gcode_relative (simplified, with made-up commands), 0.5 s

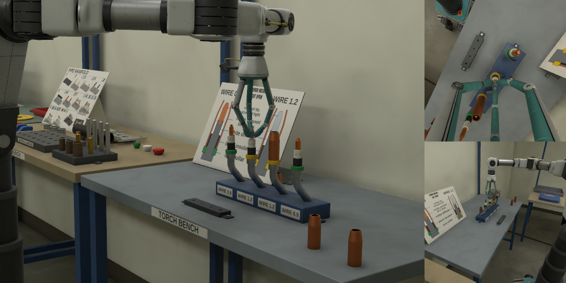R 571 -354 195, 0 0 -100, 99 -14 0, 9, tips 0 -12 199, 9 5 200, -10 5 199. Base. Camera -818 -1569 482, 70 69 -17, 70 -71 1

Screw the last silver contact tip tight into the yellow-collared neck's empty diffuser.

G91 G1 X0.0 Y-0.5 Z-0.6 A0.0 B0.1 C-24.6 S0.0
M100 (thumb) 0.0 11.5 -3.8
M100 (index) -12.1 -7.2 -6.7
M100 (middle) 13.9 -8.7 -6.1
